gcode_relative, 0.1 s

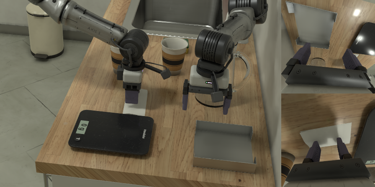R 318 -10 941, 0 0 -100, 100 5 0, 49. L 489 204 1050, 0 0 -100, 0 -100 0, 94. Camera 1502 139 1756, -82 -9 -56, -13 99 4

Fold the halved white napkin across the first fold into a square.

T1 G91 G1 X-0.2 Y0.2 Z-4.0
